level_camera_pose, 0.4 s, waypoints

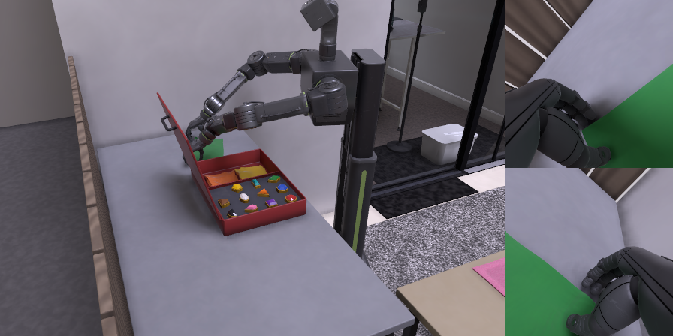R -294 935 1888, -5 100 -1, -99 -5 -9, 35, tips 14 15 105, 18 63 105, 3 63 105, -11 63 102, -24 66 92. L -276 936 1667, -6 100 -1, 99 6 8, 36, tips 13 -15 105, 17 -63 106, 3 -63 105, -10 -63 102, -23 -65 92. Base. Camera 951, -1 51 86, 100 2 0
R426734722495600499401495491035t500500500i500500500m500500500r500500500l500500500 L431734667494600499599506508036t500500500i500500500m500500500r500500500l500500500 B500500500

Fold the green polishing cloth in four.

R426733722494600499401494491035t499500500m500501500r500501500 L431733667494600499599506508035t499500500r500499500l500499500
